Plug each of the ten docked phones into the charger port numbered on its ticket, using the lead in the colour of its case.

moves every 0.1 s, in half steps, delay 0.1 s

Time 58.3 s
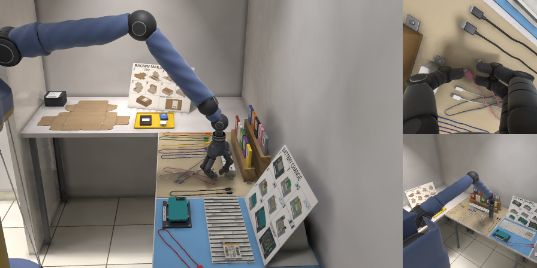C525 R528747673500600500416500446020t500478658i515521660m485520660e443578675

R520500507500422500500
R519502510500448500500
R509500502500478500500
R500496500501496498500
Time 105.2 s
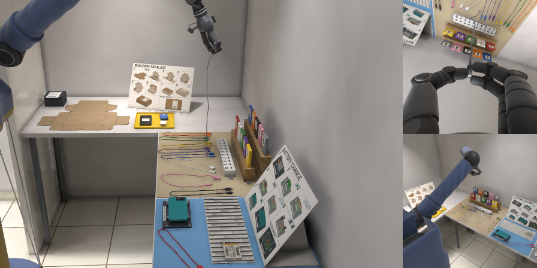C525 R524617728542591504470510595004t500486659i515513661m485511660e411520645

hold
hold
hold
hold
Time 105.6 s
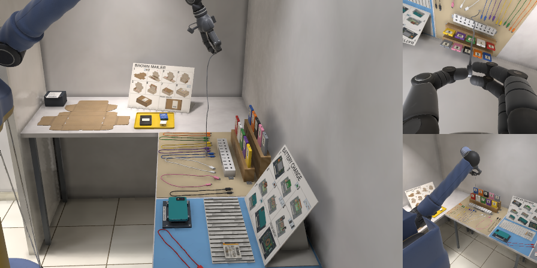C525 R524617728542590504470510595004t500486659i515513661m485511660e411520645

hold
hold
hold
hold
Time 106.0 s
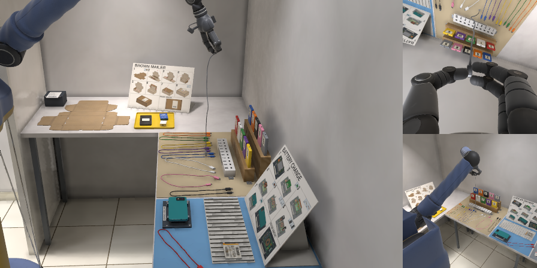C525 R524617728542590504470510595004t500486659i515513661m485511660e411520645

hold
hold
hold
Rt500506497m500494496
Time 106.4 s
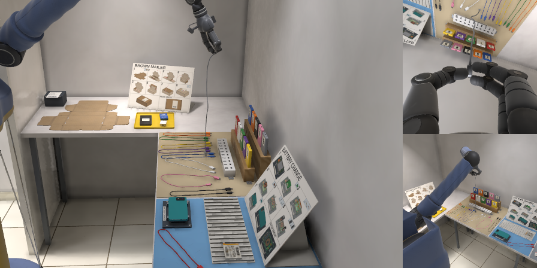C525 R524617728542590504470510595004t500486659i515513661m485511660e411520645

hold
hold
hold
hold
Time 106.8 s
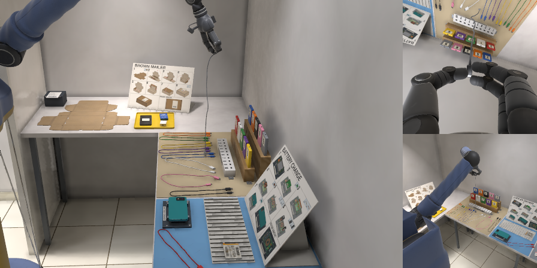C525 R524617728542590504470510595004t500485659i515512660m485511659e411520645

hold
hold
hold
hold
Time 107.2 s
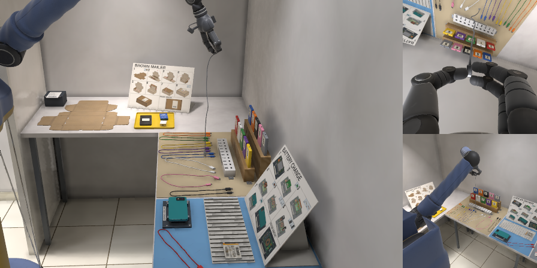C525 R524617728542590504470510595004t500485659i515512660m485511659e411520645

R497496497500502500500
R495496489501504504500
R490496478500506508500
R490498465498510511500
R488498458499514513500
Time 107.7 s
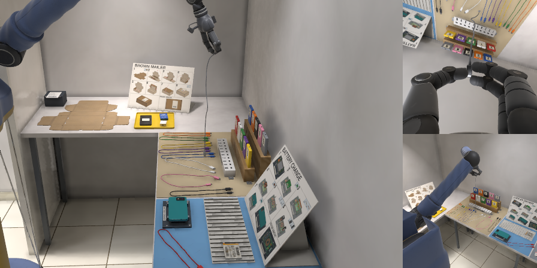C525 R523617726540592503472509596004t500485659i515512660m485511659e411520645

R487498456497514515500
R487498454497516515500
R487498456497518515500
R485498456497518515500
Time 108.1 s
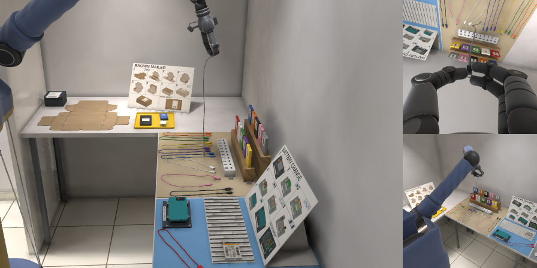C525 R521617716530595498482508598004t500485659i515512660m485511659e411520646

R487498454495518514500
R487498454495518514500e512500532
R488498458497518513500e506490542
R487498462497516511500t500508496m500496498e501484547
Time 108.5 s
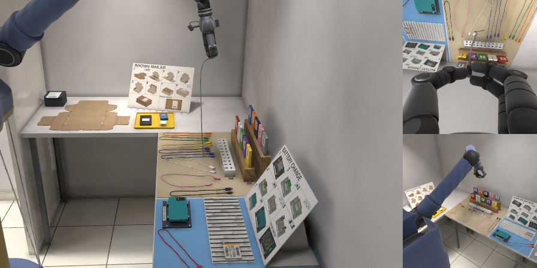C525 R519617706520598492495509599004t500485659i515512660m485510659e411519648

R489496470496514509500e506494542
R490496476496512507500
R493498479497508505500
R494498483497506505500
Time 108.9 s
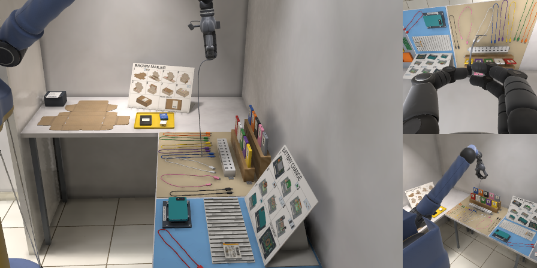C525 R517617699512599488505512599004t500485660i515512660m485510659e410515653

hold
hold
hold
hold
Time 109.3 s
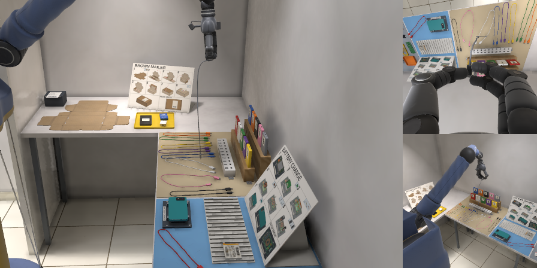C525 R517618697509599487507513599004t500485660i515512660m485510659e410515654

R498498499
hold
R498500499
hold
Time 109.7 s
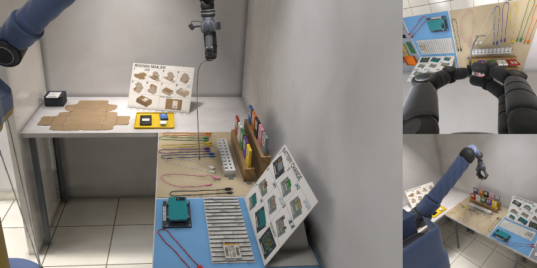C525 R517618697509599486507513599004t500485660i515512660m485510659e410515655

hold
hold
hold
hold
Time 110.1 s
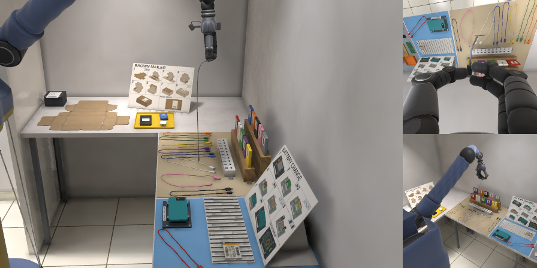C525 R517618697509599486507513599004t500485660i515512660m485510659e410515655

hold
Rt500508494m500497499
hold
hold
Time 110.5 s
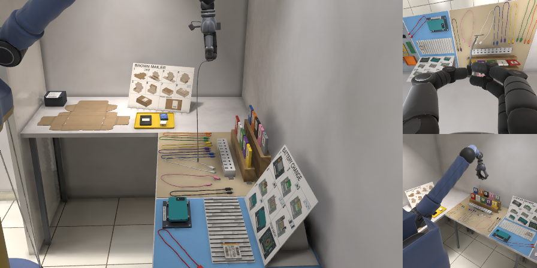C525 R517618697509599486507513599004t500485660i515512660m485510659e410515655

hold
hold
hold
hold
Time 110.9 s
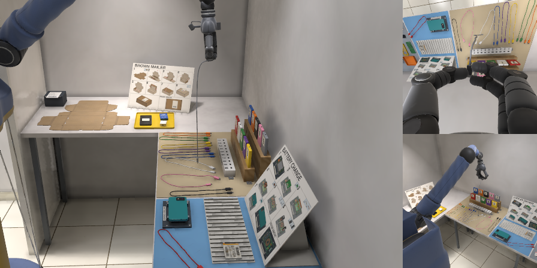C525 R517618697509599486507513599004t500485659i515512661m485511659e410515655

hold
hold
hold
hold
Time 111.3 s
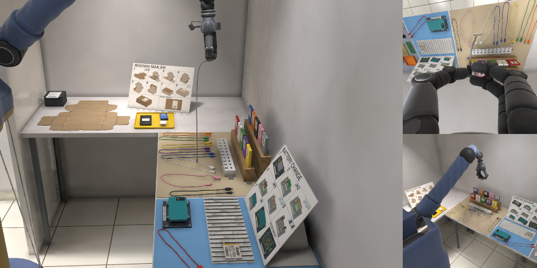C525 R517618697509599486507513599004t500485659i515512661m485511659e410515655

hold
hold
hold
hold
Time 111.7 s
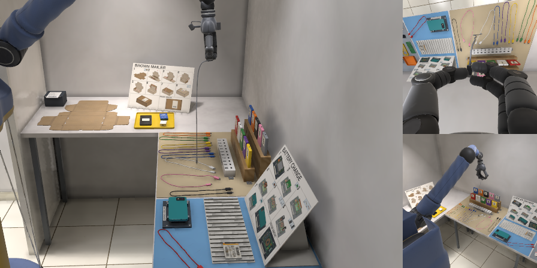C525 R517618697509599486507513599004t500485659i515512661m485511659e410515655

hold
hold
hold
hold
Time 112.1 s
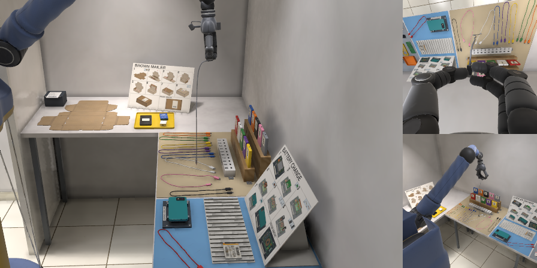C525 R517618697509599486507513599004t500485659i515512661m485511659e410515655

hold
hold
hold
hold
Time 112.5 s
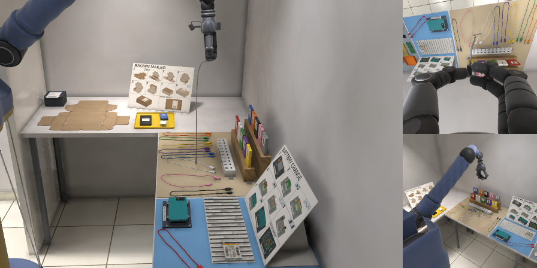C525 R517618697509599486507513599004t500485659i515512661m485511659e410515655

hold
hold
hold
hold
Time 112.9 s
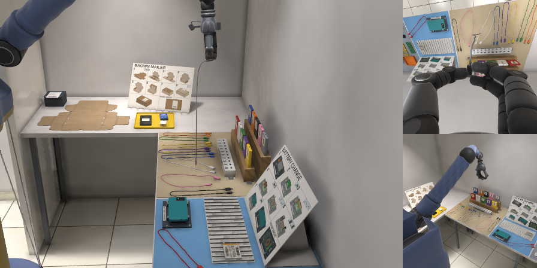C525 R517618697509599486507513599004t500485659i515512661m485511659e410515655

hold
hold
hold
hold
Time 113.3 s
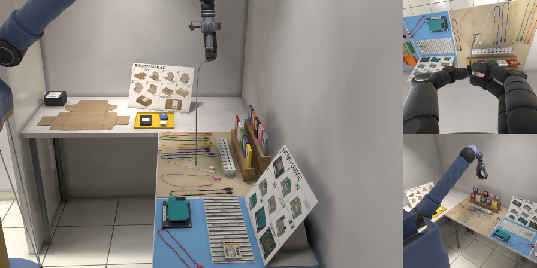C525 R517618697509599486507513599004t500485659i515512661m485511659e410515655

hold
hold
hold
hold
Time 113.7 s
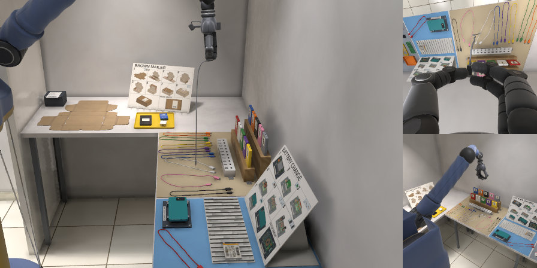C525 R517618697509599486507513599004t500485659i515512661m485511659e410515655

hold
R503502487501504498500
R506510476501508498500
R490524478503512497500
R470534487503514497500
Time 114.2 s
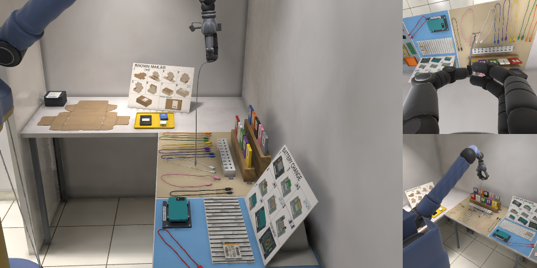C525 R518619695510599486510512599004t500485659i515512661m485511659e411517653

R449536494500512500500
R435538502499510502500
R430540509497506505500
R433542510496504507500e504500507
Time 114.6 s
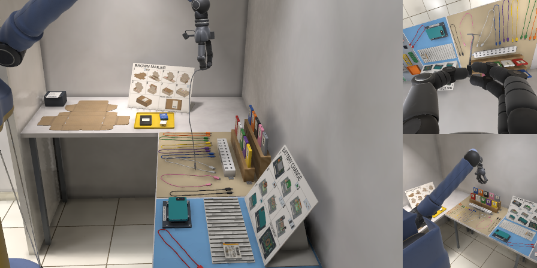C525 R508628693509599486519512597004t500485659i515512661m485511659e410519643

R437544511496502509500e499488523
R437546513498500509500e506500515
R437548513498500509500
R439548511499500506500
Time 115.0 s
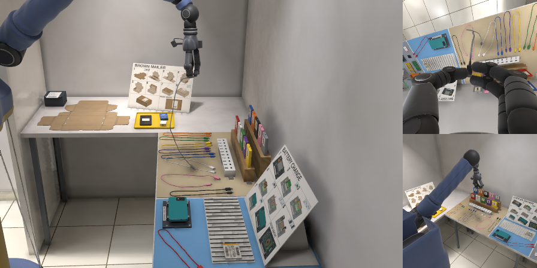C525 R494638695504599483520516597004t500485659i515512661m485511660e408517642

R441550510499500506500
R441550510501502506500
R441552512501502506500
R443552512499500506500t500509494m500497500
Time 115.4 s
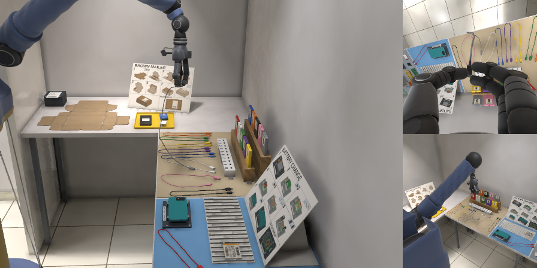C525 R482650698500598483520517596004t500485659i515512661m485511660e410521639

R443552512
R442554514501500504500
R443554512501500506500
R445554509
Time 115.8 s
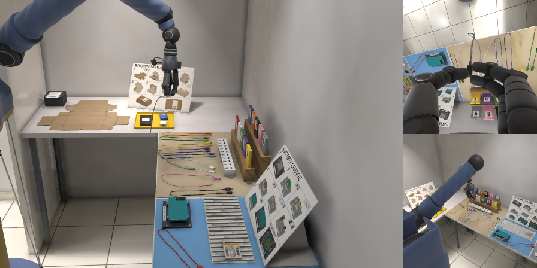C525 R469662700497598482520518596004t500486659i515513661m485511661e412526636

R447556511501502504500
R449558510
R456562505500500502500t500507495m500496497
R461566501
